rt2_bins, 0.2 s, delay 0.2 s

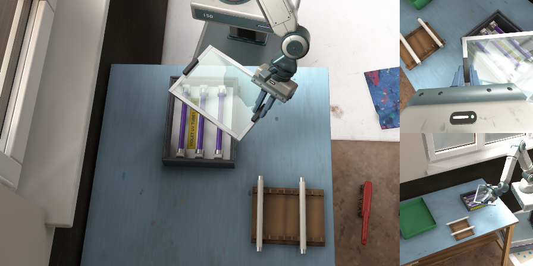R 541 202 133, 56 -25 -79, -39 -92 1, 13. Camera 1110 309 1381, -34 -18 -92, -28 95 -9

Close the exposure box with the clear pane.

0 145 118 127 128 128 99 255
